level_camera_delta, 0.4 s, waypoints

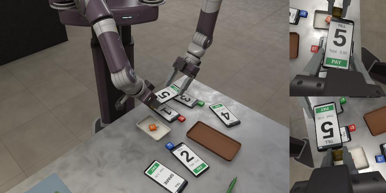R 44 636 715, 47 80 37, 62 0 -78, 25. L 130 635 808, -46 81 -37, -62 0 79, 67. Camera 1592, 1 65 76, 100 -1 0

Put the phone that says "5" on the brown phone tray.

R506501506501500499489 L495501495499501501488
